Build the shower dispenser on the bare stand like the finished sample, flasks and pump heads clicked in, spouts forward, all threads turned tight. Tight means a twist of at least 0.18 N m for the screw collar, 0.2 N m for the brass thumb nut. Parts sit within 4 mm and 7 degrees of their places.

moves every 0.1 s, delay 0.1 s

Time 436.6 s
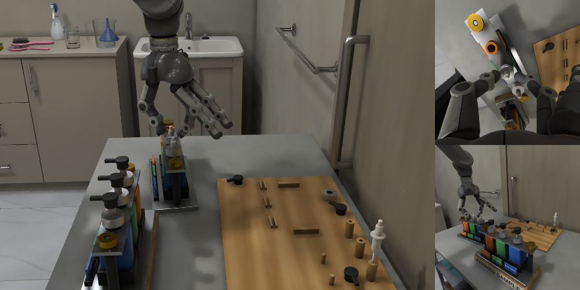C525 R475595480503600499596496471028t500473675i530625657m500525678r470624657e397465463

R500500500500446500500
R500500500500446500500
R500500499500447501500e510497484
R500500500500448501500
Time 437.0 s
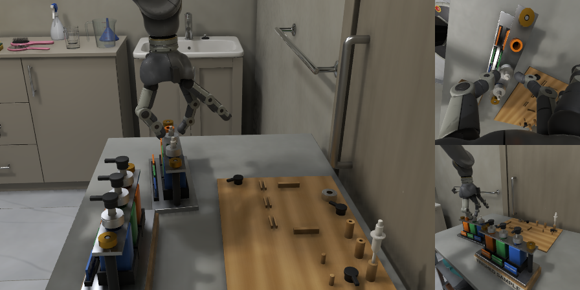C525 R475595480504600501586496552028t500473675i530625657m500525678r470624657e401462455

R500500500500448500500
R500499499500448500500
R499499499500449500500
R500500500500449500500e509501489
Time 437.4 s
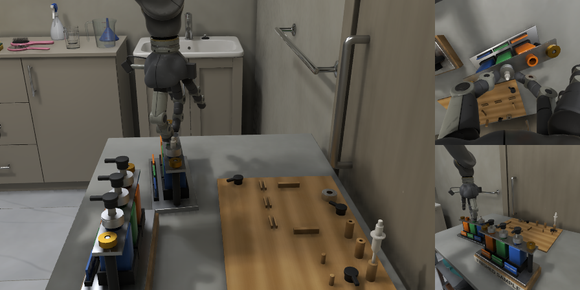C525 R475595480501600503522497598028t500473675i530625657m500525678r470624657e406461448

R500500500500447501500
R500500500500446501500
R500501499500446500500
R500501500500446500500e508502491
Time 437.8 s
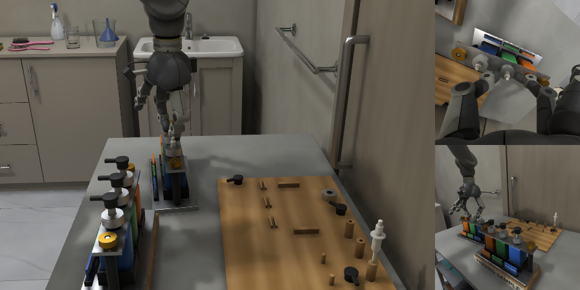C525 R475595480498600503444497583028t500473675i530625657m500525678r470624657e410462442

R500500500500446500500
R500499500500447500500
R500499500500463500500
R500500500500485500500
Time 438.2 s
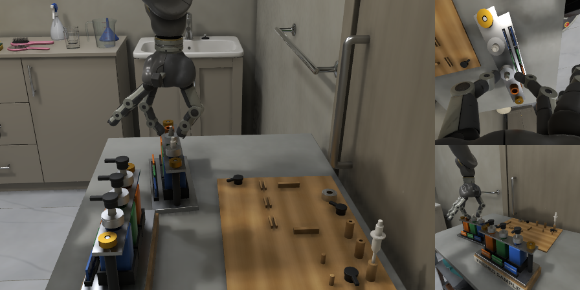C525 R475595480497600500401497514028t500473675i530625657m500525678r470624657e414462437

hold
hold
R500503499t500501500m500499500
R500506499500504500500i500499501m500498500
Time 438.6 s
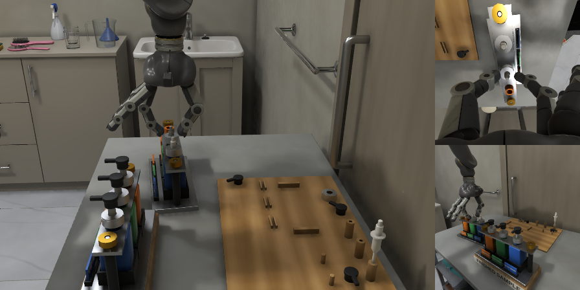C525 R475595480497600500400497501028t500473675i530625657m500525678r470624657e414463437

R500505500500523500500t500506498i500495504m500490497r500496504
R499503501500544500500t500501500i500500501m500498500r500501500e494499511
R499502501500553500500t500504499i500497502m500493498r500497503
R500501501500555500500i500496503
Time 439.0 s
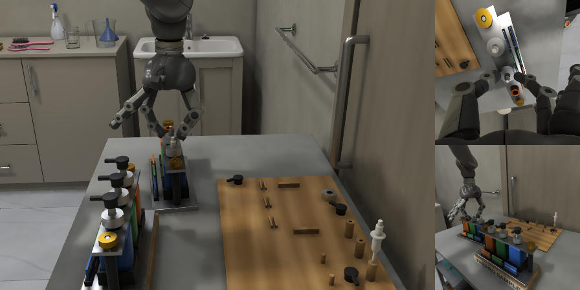C525 R475596480497600501406497534027t500474675i530622659m500524677r470623658e414463439

R500501500500555500500i500494505r500497503e490498513
R500501499501555500500r500497502
R500501500500555500500t500504499i500496503
R500501500500554500500i500496503r500498502
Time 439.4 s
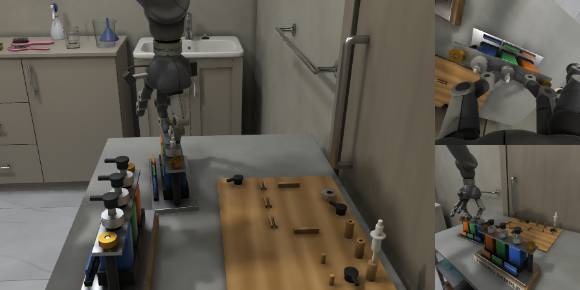C525 R475597480499600503463496593025t500474675i530618662m500523677r470620661e410462444

R500501500500554500500r500495504e488500516
R500500500500554500500
R500501500500554500500r500498501
R500501500500554500500r500499500
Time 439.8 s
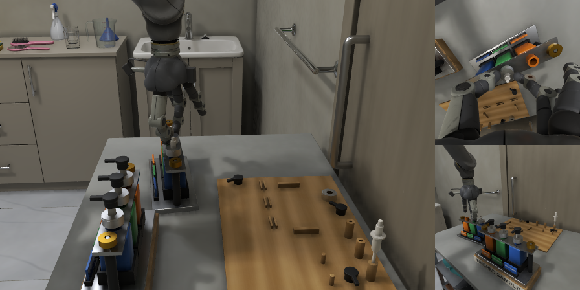C525 R475597481501600503545497589025t500474675i530614665m500523677r470616665e405462451

R500501500500555500500r500499500e488504520
R500501500500555500500
R500501500500555500500
R500501499500555500500
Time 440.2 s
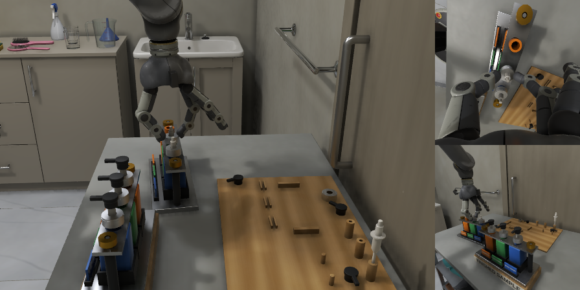C525 R475597480503600501597497526025t500474675i530614665m500522677r470614665e400464459

R500501500499556500500e488510526
R500501500499557500500
R500501500500557500500
R501501500500557500500e489516526
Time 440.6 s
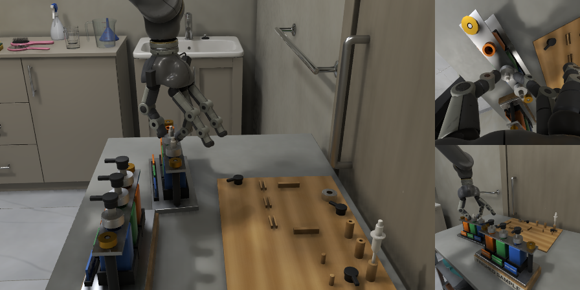C525 R475597480503600498582497443025t500474675i530614665m500522677r470613665e395468469

R501501500500557500500
R500501500500557500500m500496499
R500501499500557500500
R500502499499557500500e491525527
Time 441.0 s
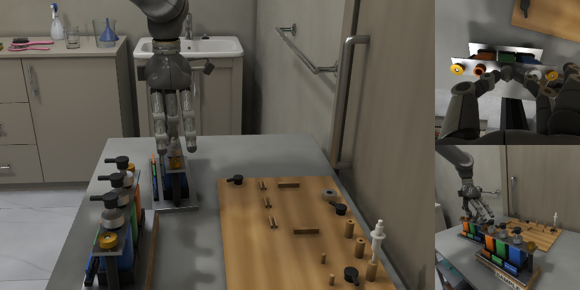C525 R475597480500600497509497400025t500474675i530614665m500522677r470613665e391475480

R500502499499557500500
R500502500500557500500t500505499
R500501499500548500500
R500501499500525500500
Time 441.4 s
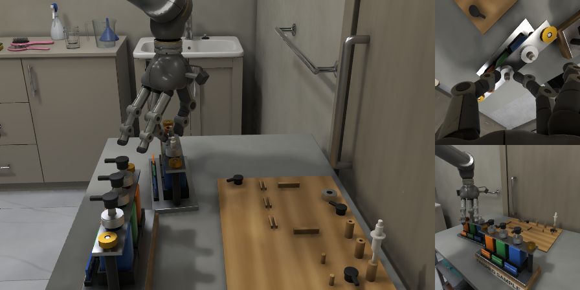C525 R475597480498600498429497430024t500474675i530614665m500522677r470613665e387485490

R500502500500507501500t500504499
hold
hold
R499495499t500502499m500497499
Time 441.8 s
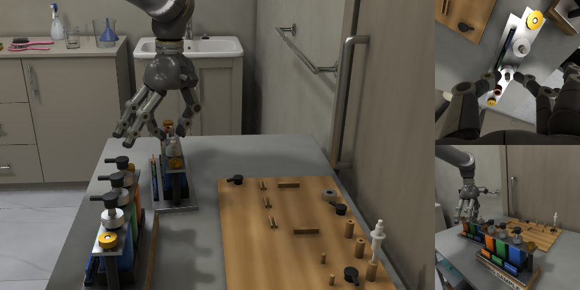C525 R475597480497600498414497448024t500475675i530614665m500522677r470613665e387488493

R499489499500496500500t500501500m500499500
R500492498500477500500t500498500i500501500m500503500r500501500
R500498499500457500500t500493501i500505496m500508501r500506496
R500500499500448500500t500493501i500507494m500508501r500508494e506479481
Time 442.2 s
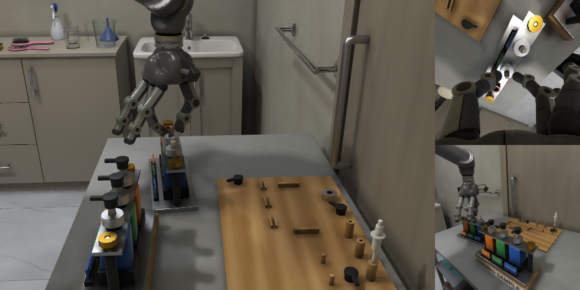C525 R475594480497600498423497436022t500476675i530614665m500521677r470614665e387485490

R500499500500447500500t500494501i500507494r500507494
R500499500500447500500i500506495r500506495
R500500500500447500500i500504497
R500500500500447500500
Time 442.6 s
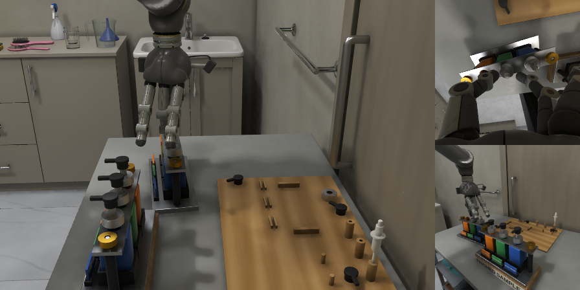C525 R475594480500600497493497400036t500470676i530622659m500528678r470622659e390475481

R500499500500448500500
R500499500500448500500
R500500500500448500500e507488479
R499500499500447500500
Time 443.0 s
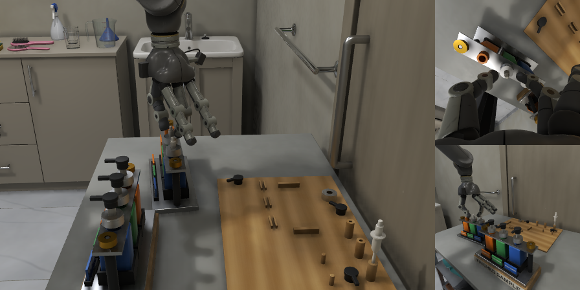C525 R475594480502600497568496427037t500469676i530624657m500529678r470624657e394468470

R499500500500447500500
R500499500500448500500
R501499500500448500500e509493482
R500500500500447500500
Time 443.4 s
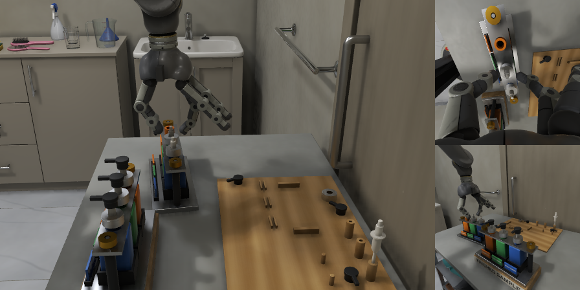C525 R475594480504600500600496500037t500469676i530624657m500529678r470624657e397463460

R500500500500447500500
R500500499500448501500
R500501499500451501500
R500508500500470500500
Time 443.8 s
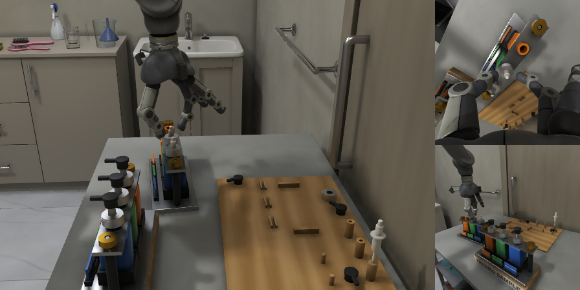C525 R475594480503600502569497573037t500469676i530624657m500529678r470624657e402461452

R500514500500490500500e506505504
R499514500
R499509500
R500504499
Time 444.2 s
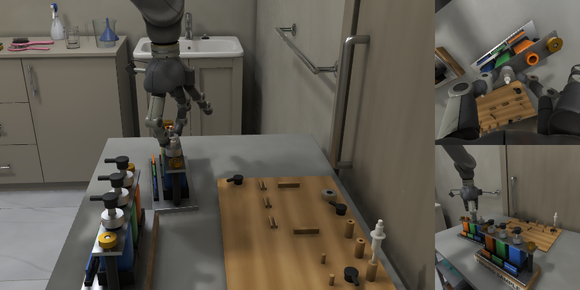C525 R475598481502600503546497589037t500469676i530624657m500529678r470624657e405463452

hold
hold
R500500500500503500500t500504500m500497501
R500500500500504500500t500505500m500496501
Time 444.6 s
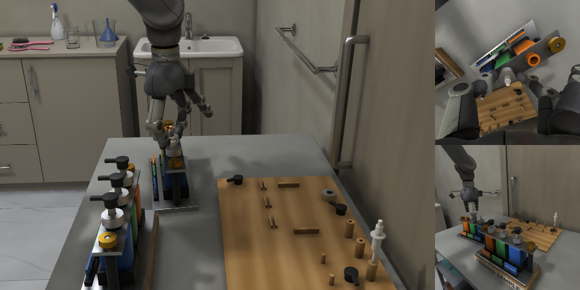C525 R475599481502600503546497589037t500469676i530624657m500529678r470624657e406463452

Rt500505500m500496500
R500500500500501500500t500500499m500494500
Rt500501499m500498499
R500500500501502500500t500511496i500497502m500483494r500497503
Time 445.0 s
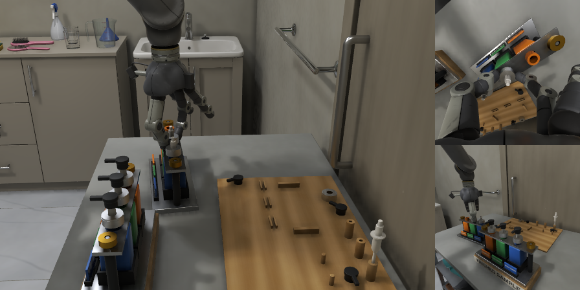C525 R475600480502600503550497587031t500472676i530624657m500526678r470624657e406463453

R500500500500514500500t500523492i500493506m500469486r500493506
R500499499500525500500t500530488i500493506m500459479r500493506
R500499500500519500500i500492506r500492506
Ri500492506r500492506
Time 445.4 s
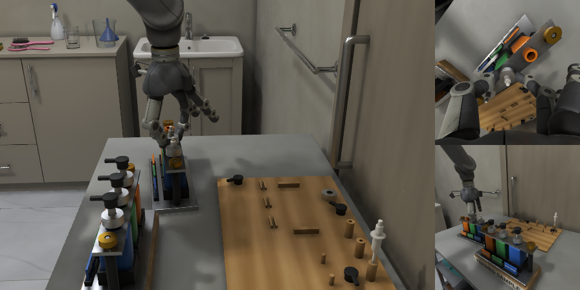C525 R475600480502600502566497575026t500474675i530619662m500523677r470619662e405464454

Ri500492506r500492506
Ri500492505r500492505
R500499500500502499500i500492505r500492505
R500499500500509499500i500492505r500493504
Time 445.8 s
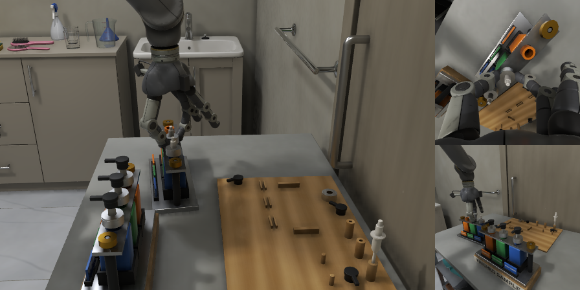C525 R475600480502600502570497571026t500474675i530610669m500523677r470610669e405464455

R500499500500514500500i500492504r500493504
R500499500500510500500
R500499500500504500500i500496502r500495503
Ri500495502r500496502
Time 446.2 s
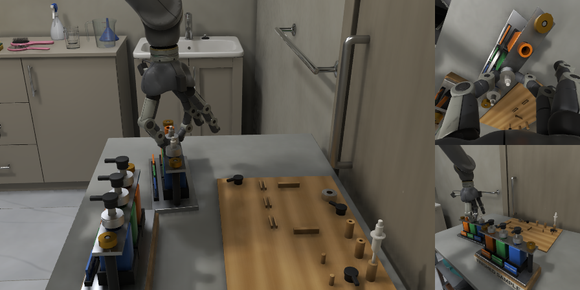C525 R475600480503600502579496561026t500474675i530600674m500523677r470602673e404464456

hold
R500499500500503500500
R500499500500509500500
R500499500500514500500r500499500
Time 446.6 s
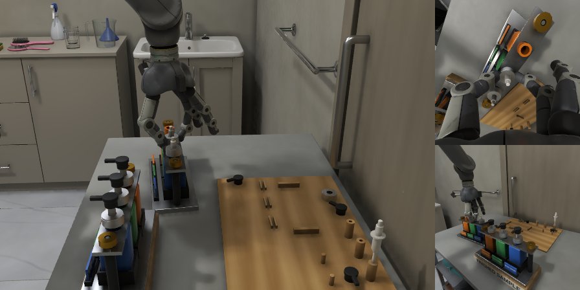C525 R475600480503600502581496559026t500474675i530595676m500523677r470597676e403464456

R500499500500511500500
Rr500498500
hold
hold
R500499500500509500500
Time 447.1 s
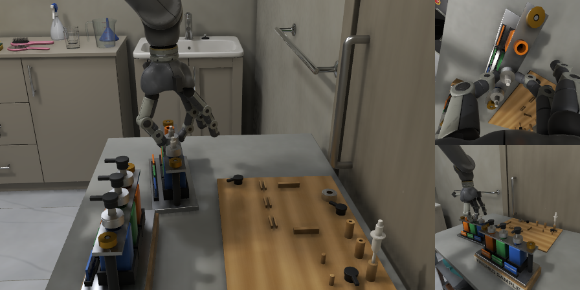C525 R475600480503600501587496550026t500474675i530595676m500523677r470595676e403464457

R500499500500516500500e495502509
R500499500500512500500
R500500501500505500500
hold
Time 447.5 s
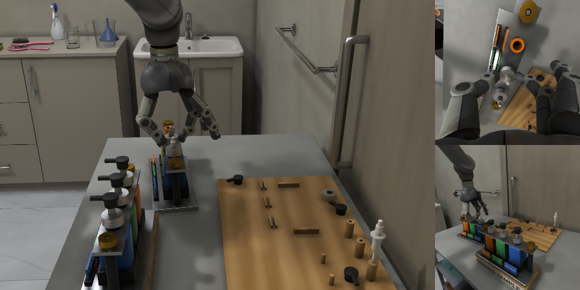C525 R475600480503600501593497537026t500474675i530595676m500523677r470595676e402465459

hold
Rt500514495m500479492
R500500501t500501500m500499500
Rt500498500m500501500
R499499501t500498500m500502500
R499499501t500497500m500503500
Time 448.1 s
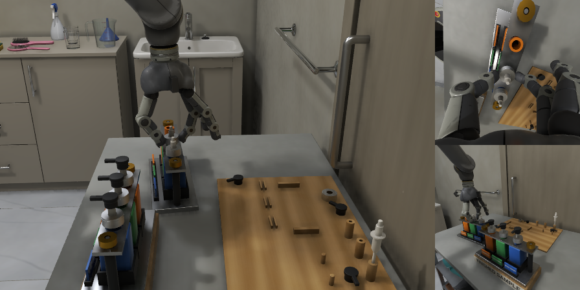C525 R475599480503600501593496536030t500471676i530595676m500525678r470595676e402465460

R500497500t500496500i500509496m500505500r500508496
R500493500t500495500i500517491m500506500r500516491
R499489499t500497500i500517490m500504500r500522487
R499491499t500499500i500516489r500519488
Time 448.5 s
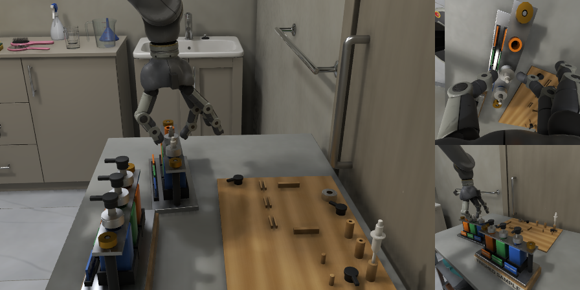C525 R475597480503600501593496536040t500467676i530606671m500530678r470605670e401464459

R500496500i500514489r500514490
Ri500511492r500508494
R500500500i500507494r500505496
hold
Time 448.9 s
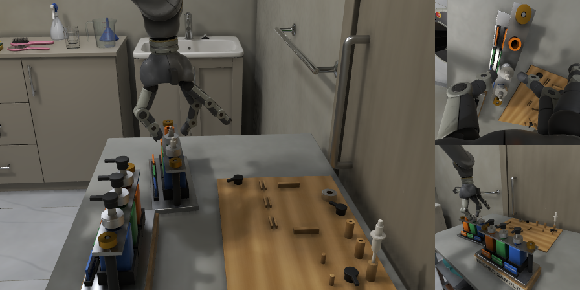C525 R475596480503600501593496536041t500466676i530623659m500531678r470623658e400463458

Ri500500499
Ri500505496
Ri500505496
R500499500500499500500
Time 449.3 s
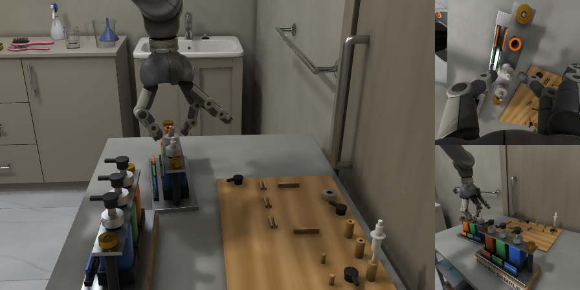C525 R475595480503600501593497536041t500466676i530621660m500531678r470625657e400463458

R500496500500493500500t500506499i500501499m500492498r500499501
R499494501500484500500t500502500i500501499m500498500r500500499
R499496501500474500500t500508498i500499501m500489497r500498501
R500499500500466500500t500499500i500501499m500503501r500501499
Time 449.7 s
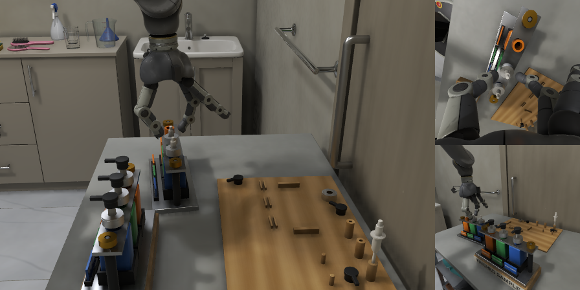C525 R475594480503600501586496552035t500469675i530624658m500527677r470623659e400462456

R501500499500463500500m500503501r500505496
R500501499500465500500t500497501r500505496
R500507500500479500500i500502498r500503497
R500514500
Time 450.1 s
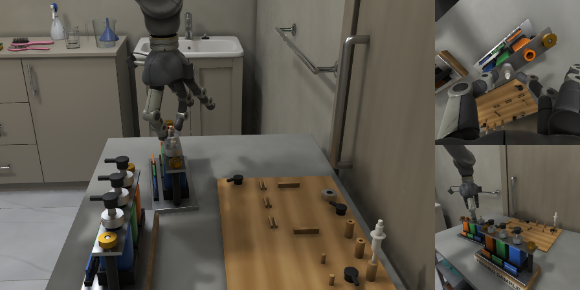C525 R475594480502600503548496587037t500469675i530622659m500529678r470625657e403461451

R500514500r500501499e505506507
R500509500500500500500i500503497r500503497e503504506
R499504500e502502502
Re501501500
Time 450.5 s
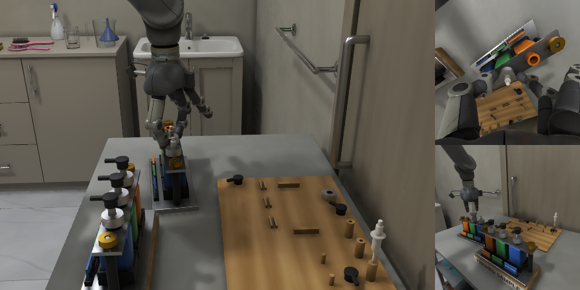C525 R475599480502600503546497588037t500469676i530622659m500529678r470622659e405463453

hold
hold
R500500499500519500500t500505500i500502498m500495500r500503497
R500500499500535500500
R500500501500525500500t500505500m500495500
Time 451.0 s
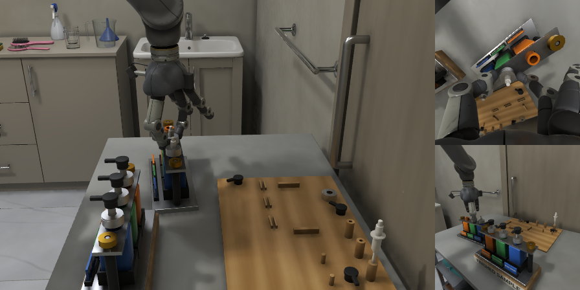C525 R475600480502600503557497582036t500469676i530622659m500528678r470622659e405463454

R500499500500508500500t500501500i500503497m500499500r500503497
Rt500510497i500502498m500485495r500501499
R500500500501502500500t500520492i500498501m500469487r500498502
R500500500500514500500t500528488i500495504m500459479r500495504
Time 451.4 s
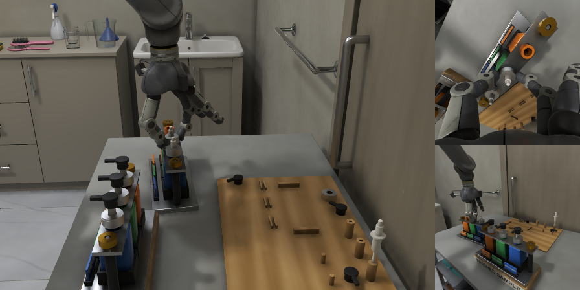C525 R475600480503600502574497568030t500472676i530621661m500525678r470621660e404464456

R500499500500525500500i500493505r500493506e493503512
R500499500500519500500t500527488i500495504m500460479r500492506
Ri500497502m500460480r500494504
Ri500499500r500496503
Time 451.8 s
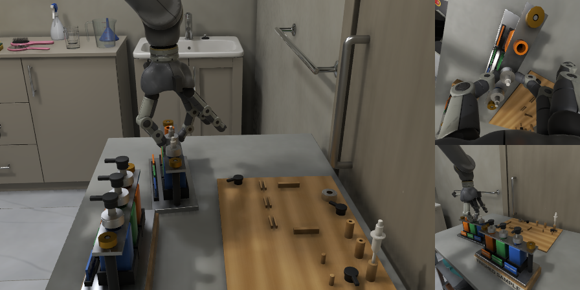C525 R475600480503600502588497547026t500474675i530609669m500523677r470613667e402464459

Rr500496503
R500499500500503500500i500501499r500496503
R500499500500509500500r500499501
R500499500500514500500
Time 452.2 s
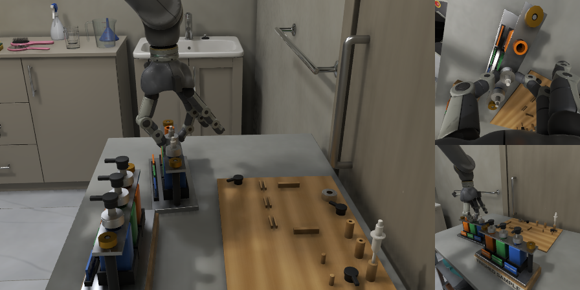C525 R475600480503600502588497547026t500474675i530603673m500523677r470608670e402464459

R500499500500512500500
hold
hold
R500500501t500521492i500504498m500469486r500501499
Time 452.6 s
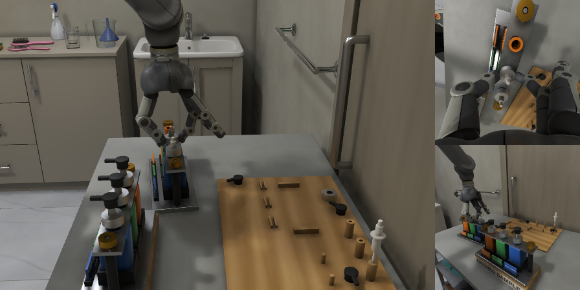C525 R475600480503600501594497534026t500474675i530603673m500523677r470607671e401465460

Rt500507498i500501499m500489497r500501500
Rt500499500i500501500m500501500
R500499501t500498500i500499501m500502500r500501499
R499499501t500497500i500496503m500503500
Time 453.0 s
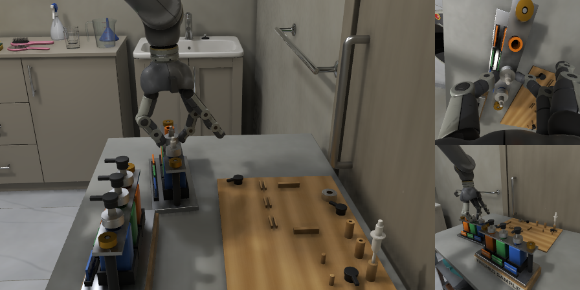C525 R475600480503600501594497533028t500473675i530604673m500524678r470606672e401465460

R499497501t500497500m500503500r500499501
R500492500t500497500i500502499m500504500r500503499
R500489499i500505497
R500492499i500509495r500509493
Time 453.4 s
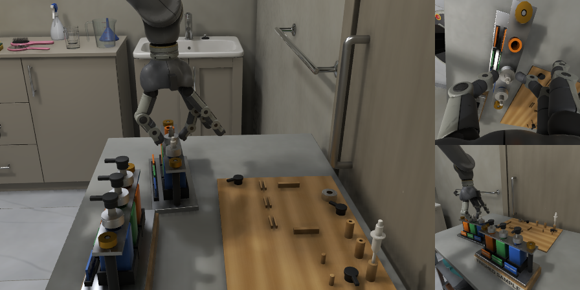C525 R475598480503600501594497533036t500469676i530600675m500528678r470607671e401464459

R500496500t500499500i500511492m500502500r500507495
Rt500499500i500515489r500513490
Ri500512491
Ri500510492r500509493
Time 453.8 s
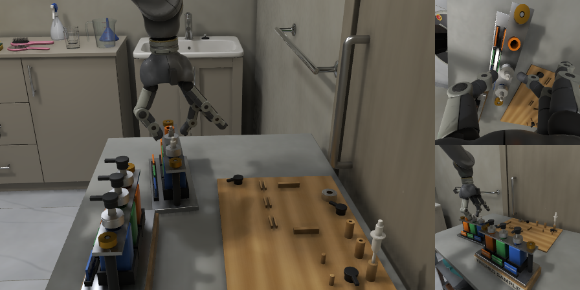C525 R475596480503600501594497533040t500468676i530609669m500530678r470614666e400463459

Rr500505495
Ri500505496r500504496
Ri500505496r500504496
R500499500500499500500i500509492
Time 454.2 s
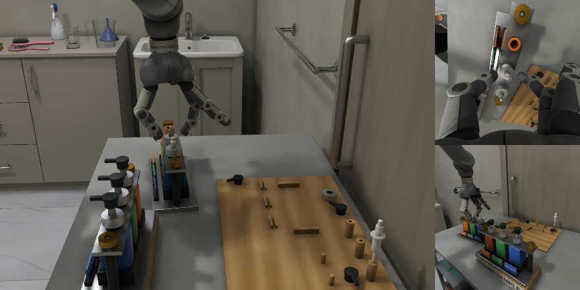C525 R475596480503600501594497533040t500467676i530615665m500531678r470620661e400463459

R500496500500492500500t500505499i500505495m500492498r500503497
R500494501500484500500t500500501i500505496m500499500r500504496
R500496500500474500500t500507498i500499501m500489497r500502498
R499499500500465500500t500499500i500502499m500503501r500503497
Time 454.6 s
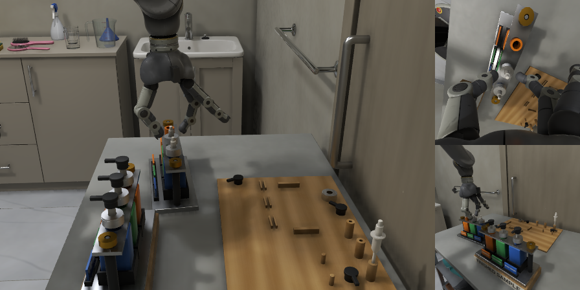C525 R475594480503600501589497545034t500469675i530623658m500527677r470620661e400462457

R500499500500461500500t500499500m500503501r500503497
R500501500500464500500t500497501r500503497
R500508500500478500500i500501499r500507494
R500514500e506505505
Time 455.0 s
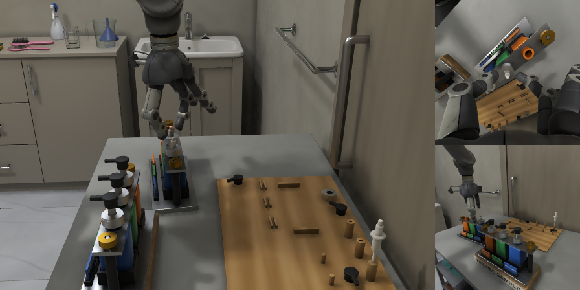C525 R475594480502600503552497585036t500469675i530623658m500529678r470618663e403461451

R500514501500499500500e505505507
R499509500r500503497e503504504
R500504499
hold
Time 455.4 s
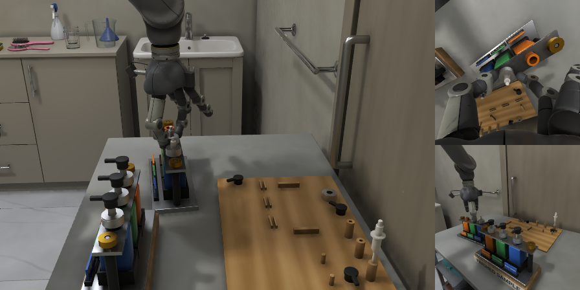C525 R475599480502600503546497589037t500469676i530623659m500529678r470624657e405463453

R500500500
hold
Rt500504500m500496500
Rt500505500
Rm500495500
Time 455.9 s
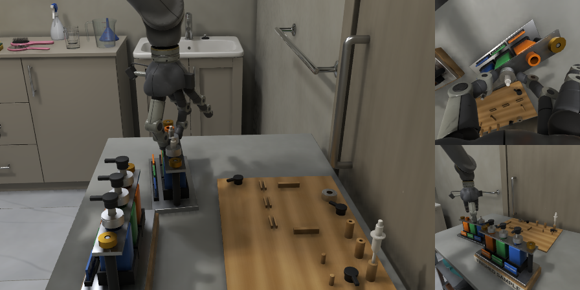C525 R475600480502600503547497588037t500469676i530623659m500529678r470625657e405463453

Rt500505500m500496500
Rt500501500m500499500
Rt500510496i500499500m500484494r500496503
R500500500500503500500t500521492i500496503m500469486r500493506
R500500500500515500500t500528488i500493506m500459479r500493506
